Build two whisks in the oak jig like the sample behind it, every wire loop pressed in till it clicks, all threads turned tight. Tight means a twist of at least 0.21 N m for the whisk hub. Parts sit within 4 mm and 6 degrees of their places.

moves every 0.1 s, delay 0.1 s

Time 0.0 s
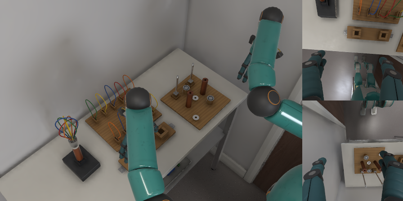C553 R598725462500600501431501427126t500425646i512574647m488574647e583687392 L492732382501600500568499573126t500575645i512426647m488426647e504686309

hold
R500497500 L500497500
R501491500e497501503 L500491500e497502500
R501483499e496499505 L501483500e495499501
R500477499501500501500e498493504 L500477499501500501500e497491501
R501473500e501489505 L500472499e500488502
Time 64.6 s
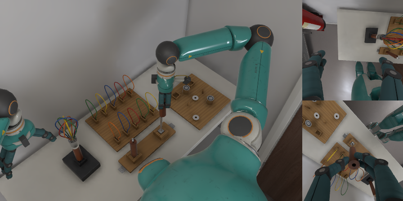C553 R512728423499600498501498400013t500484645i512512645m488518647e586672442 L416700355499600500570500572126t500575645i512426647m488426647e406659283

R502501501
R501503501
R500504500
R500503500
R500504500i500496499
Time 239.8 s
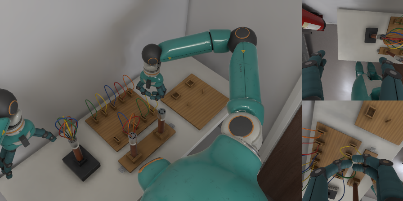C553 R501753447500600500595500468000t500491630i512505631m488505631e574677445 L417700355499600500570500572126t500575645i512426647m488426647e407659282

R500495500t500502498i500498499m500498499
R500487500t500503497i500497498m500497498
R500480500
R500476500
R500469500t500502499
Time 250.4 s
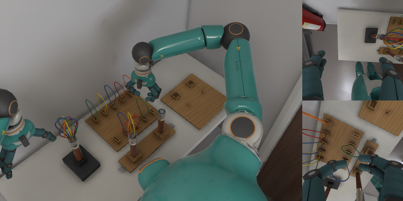C553 R493744439500600500595500468024t500479629i512520631m488520631e566673445 L417700354499600500570500572126t500575645i512426647m488426647e406659283

R497516498
R499513499
R500511499
R500508500
hold
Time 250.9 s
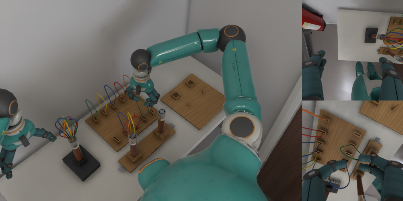C553 R492751438500600500595500468024t500479629i512520631m488520631e565676446 L417700355499600500570500572126t500575645i512426647m488426647e406659283

R500502500
R500501500
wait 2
R499500500
R499501500
hold
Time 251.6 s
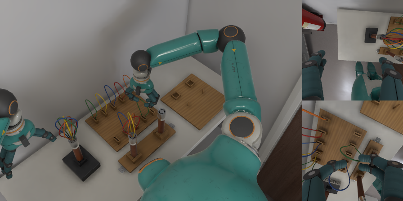C553 R492751438500600500595500468024t500479629i512520631m488520631e564676446 L417700355499600500570500572126t500575645i512426647m488426647e406659283

R500501500
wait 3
Rt500506500i500495500m500494500
hold
Ri500495500
Rt500503500i500495500m500494500
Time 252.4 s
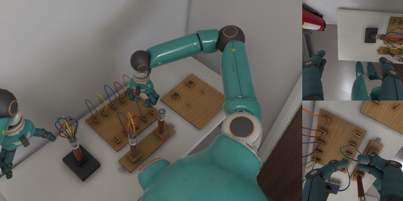C553 R492752438500600500595500468015t500484629i512516631m488516631e564676446 L417700355499600500570500572126t500575645i512426647m488426647e406659283

Rt500502500i500495500m500494500
Rt500503500i500495500m500494500
Rt500503500i500495500m500494499
Rt500504500i500495500m500494500
Rt500504500i500495500m500496500
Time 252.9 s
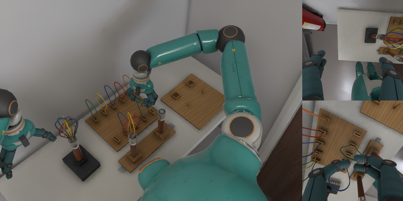C553 R492752438500600500595500468004t500488630i512510631m488507631e564676446 L417700355499600500570500572126t500575645i512426647m488426647e406659283

Rt500504500i500495500
Rt500505500
Rt500500499i500499499m500499499
R500496500t500502498i500497498m500497498
R500487500t500503497i500496498
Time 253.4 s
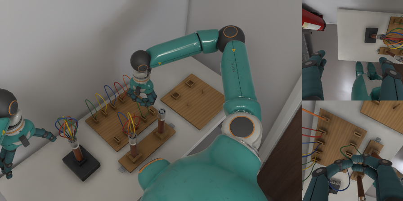C553 R492751438500600500595500468000t500492630i512506631m488504631e564676446 L417700355499600500570500572126t500575645i512426647m488426647e406659283

R500479500
R500474500t500502499i500498499
R499468496500499500500
R498459489500496500500
R498454483499494500500e499479494
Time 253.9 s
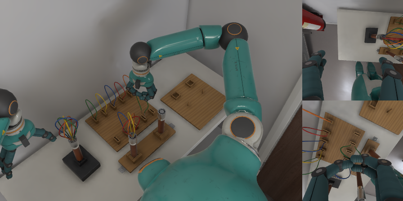C553 R492738437500600500595500469000t500493629i512504630m488503630e566670444 L417700355499600500570500572126t500575645i512426647m488426647e406659283

R498452480499493500500
R497452479500492500500
R497453478500492499500
R496451478499492500500
R496452478499492500500
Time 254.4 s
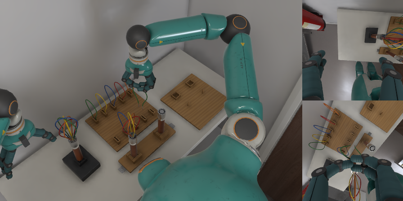C553 R490711426500600499599500483000t500493629i512504630m488503630e563659441 L417700355499600500570500572126t500575645i512426647m488426647e407659283

R497452478499492500500
R497452478499492500500e487478489
R497452478500492499500e486476487
R496453476500491499500
R495461472499489500500
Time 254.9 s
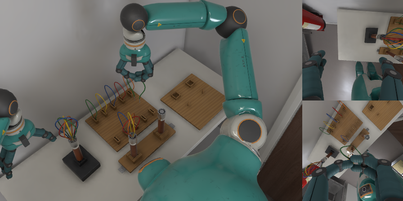C553 R488682412500600498600500500000t500493629i512504630m488503630e556648435 L417700355499600500570500572126t500575645i512426647m488426647e407659283

R495474466499487500500
R495486465499487500500
R495495469499489500500
R496501478499492500500
R498505489
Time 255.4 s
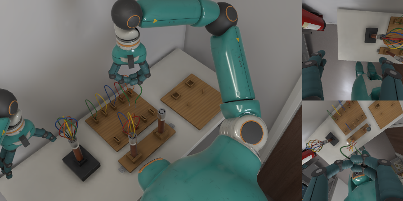C553 R485675397500600497598500520000t500493629i512504630m488503630e547643430 L417700354499600500570500572126t500575645i512426647m488426647e407659283

R499506496
hold
R500501500500499500500
hold
hold
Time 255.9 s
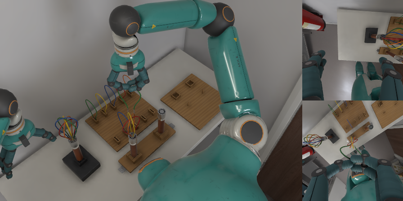C553 R485677395500600496597500523000t500493629i512504630m488503630e547644431 L417700355499600500570500572126t500575645i512426647m488426647e407659283

hold
R500501500499502501500
R500503499498504502500
R500508499
R500513500499501501500
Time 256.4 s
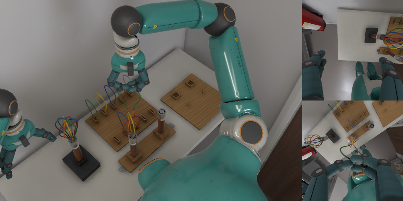C553 R485678395498600495598503519000t500493629i512504630m488503630e548644431 L417700355499600500570500572126t500575645i512426647m488426647e407659283

R499518500500503500500
R499522500500507500500
R499531500500511500500e506506505
R500539500500514500500
R500539499500515500500
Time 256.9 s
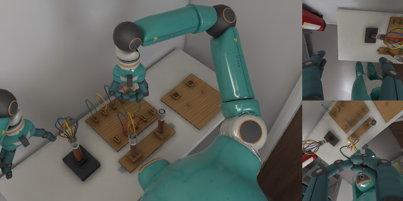C553 R485693395498600495600503504000t500493629i512504630m488503630e550648434 L417700354499600500570500572126t500575645i512426647m488426647e407659282

R499535500499513500500
R499527500500509501500
R500521500500506500500
R500514500500503500500
R500510500
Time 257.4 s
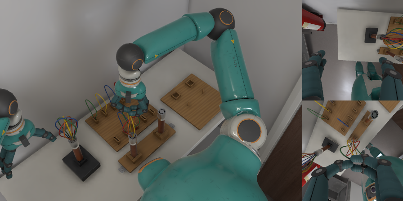C553 R485707395497600495599503488000t500493629i512504630m488503630e550653437 L417700355499600500570500572126t500575645i512426647m488426647e407659283

R500505500
hold
hold
R500500500
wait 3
R500501500500501500500
R501502500500502500500
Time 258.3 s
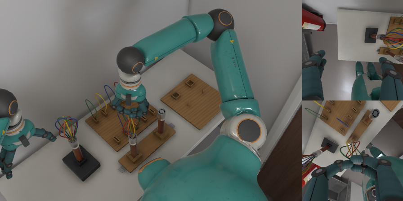C553 R484708395497600495599503488000t500493629i512504630m488503630e550653437 L417700355499600500570500572126t500575645i512426647m488426647e407659283

R501503500
R500504500
R500505500
R500506500
R500505500
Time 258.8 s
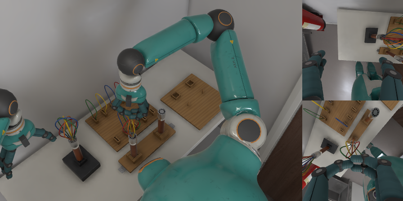C553 R485711395497600495599503486000t500493629i512504630m488503630e550654437 L417700355499600500570500572126t500575645i512426647m488426647e407659283

R500504500
hold
R500502500
hold
hold
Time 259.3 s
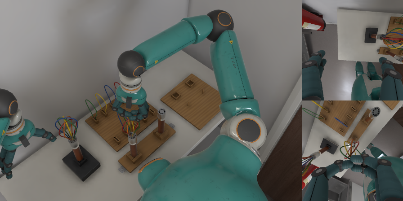C553 R485712395497600496599503486000t500493628i512503630m488503630e550655438 L417700354499600500570500572126t500575645i512426647m488426647e407659283

hold
hold
hold
hold
R500503500
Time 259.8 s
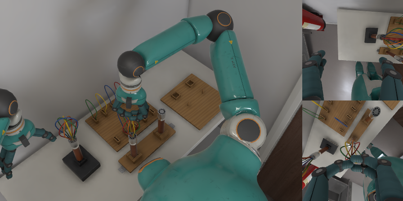C553 R485712395497600496599503486000t500493628i512503630m488503630e549655438 L417700355499600500570500572126t500575645i512426647m488426647e407659283

R500506500t500505497i500496498m500496498
R500508500t500510493i500492495m500492495
R500509500t500513491i500489493m500488493
R500511500t500511493i500490495m500492495
R501512500
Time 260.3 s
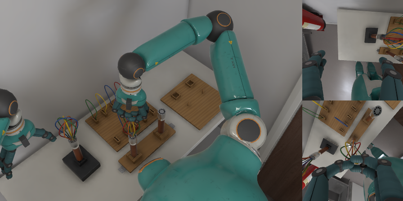C553 R484714394496600496599503486000t500494626i512503628m488499628e549656438 L417700354499600500570500572126t500575645i512426647m488426647e407659282

R501511501t500511494
Ri500489496m500492495
R502511501t500509496i500491497m500494497
Rt500507498i500493499m500496498
Rt500505499i500495500m500498499
Rt500502501i500497501m500499500
R501510501t500501502i500498502m500500501
R501505501t500498503i500502503m500505502e501499500
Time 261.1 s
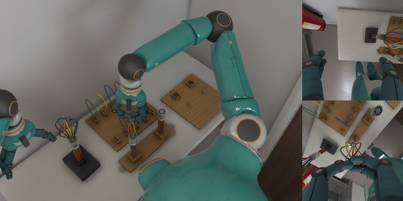C553 R484714394496600496599504487000t500494626i512503627m488500629e549656438 L417700354499600500570500572126t500575645i512426647m488426647e407659283

R502501500t500491504i500510504m500512502
R501500500499500499500t500486505i500513503m500514501
Rt500485504i500514502m500516501
Rt500492501i500510501
R501498500t500497499
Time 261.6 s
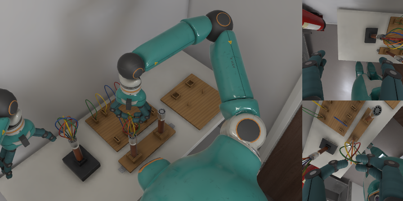C553 R485714394497600495599502487022t500479631i512518631m488517630e549655438 L417699355499600500570500572126t500575645i512426647m488426647e407659282

R500489500t500500499i500502500
R499480503
R495480514501503500500
R492486526501506499500
R488497537502507498500
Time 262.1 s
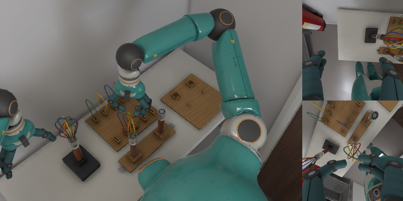C553 R483706400497600496598502482024t500479630i512520631m488520631e551653437 L417700354499600500570500572126t500575645i512426647m488426647e407659282

R485508543502508498500
R487520538502508499500
R490530529501506499500e497512505
R493539518501504499500
R496545511
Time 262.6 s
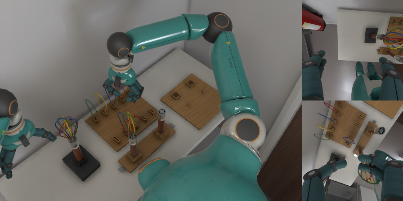C553 R477718418500600498596500471024t500479630i512520631m488520631e549660440 L417700355499600500570500572126t500575645i512426647m488426647e407659283

R497546508501501500500
R498543507501501500500
R498535505
R498527504500501500500
R499518503
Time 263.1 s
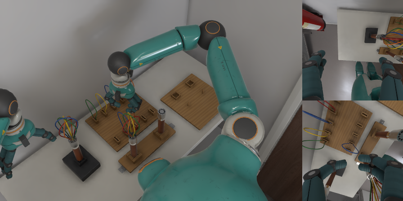C553 R476740421501600499595499469024t500479630i512520631m488520631e547669442 L417700355499600500570500572126t500575645i512426647m488426647e407659283

R499511502
R500506500
R500502500
hold
R500500500500501500500
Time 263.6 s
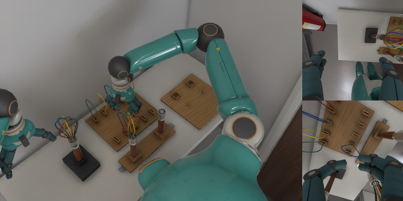C553 R476742422500600499595500469024t500479630i512520631m488520631e546671443 L417700355499600500570500572126t500575645i512426647m488426647e407659283

hold
hold
R497507499
R495513498
R496515498500501500500e494504500
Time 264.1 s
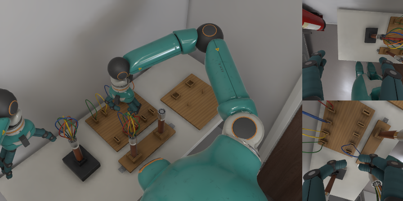C553 R475745421500600500595499468024t500479630i512520631m488520631e545672443 L417700355499600500570500572126t500575645i512426647m488426647e407659283

R498514499e497503500
R500511499
R500508500
R500505500
hold
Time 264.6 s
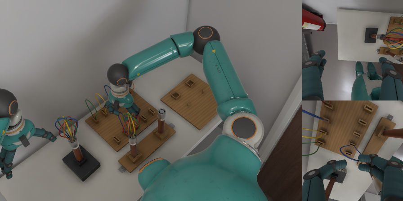C553 R474750421500600499594500467024t500479630i512520631m488520631e544674443 L417700355499600500570500572126t500575645i512426647m488426647e407659283

hold
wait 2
Rt500506500i500495500m500495500
hold
Rt500505500i500495500m500495500
Rt500503500i500495500m500495500
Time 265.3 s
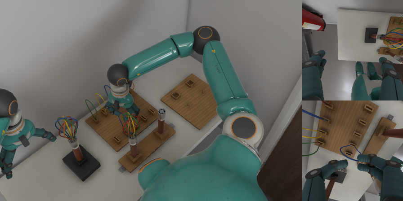C553 R474750421500600500594500467015t500484630i512516631m488516631e544674443 L417700355499600500570500572126t500575645i512426647m488426647e407659283

Rt500503500i500495500m500495500
Ri500495500m500495500
Rt500503500i500495500m500495500
Rt500504500i500495500m500495500
Rt500504500i500495500m500495500
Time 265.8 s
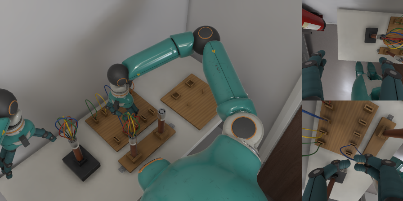C553 R474750421500600500594500467004t500488630i512509631m488509631e544674443 L417700355499600500570500572126t500575645i512426647m488426647e407659283

Rt500504500i500496500m500496500
Rt500505500
Rt500501499i500499499m500499499
R500496500t500502498i500497498m500497498
R500487500t500502497
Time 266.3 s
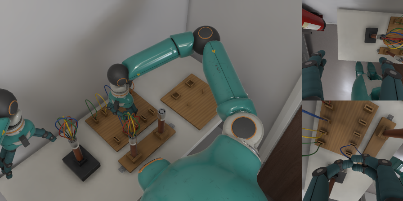C553 R474749421500600499594500467000t500493629i512504630m488504630e544674443 L417700355499600500570500572126t500575645i512426647m488426647e407659283

R500478500t500503498m500497499
R501474500
R501467499500498500500
R502456496500496500500
R503449494500494500500
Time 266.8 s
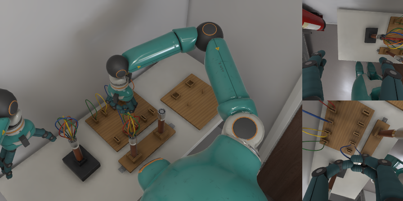C553 R474735421500600500595500469000t500493629i512504630m488503630e546666441 L417700355499600500570500572126t500575645i512426647m488426647e407659283

R503447493500493500500e504475492
R503447493500493500500
R504447493500493499500
R504447493499493499500
R503447492499492500500
